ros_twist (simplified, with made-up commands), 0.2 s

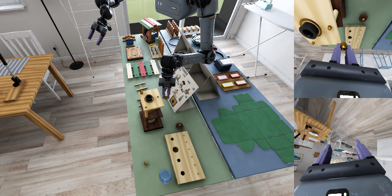R 567 -270 467, 71 -3 -71, -25 92 -29, 74. L 464 392 329, 30 30 -91, -72 70 0, 19. Base. Camera 875 733 974, -38 -49 -78, -76 65 -3

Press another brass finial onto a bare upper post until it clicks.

right_twist: {linear: {x: 0.000, y: 0.000, z: 0.000}, angular: {x: 0.00, y: 0.00, z: 0.00}}
right_gripper: {position: 0.074}
left_twist: {linear: {x: 0.026, y: -0.117, z: 0.131}, angular: {x: 0.03, y: 0.03, z: 0.11}}
left_gripper: {position: 0.000}
cmd_vel: {linear: {x: 0.000, y: 0.000}, angular: {z: 0.00}}
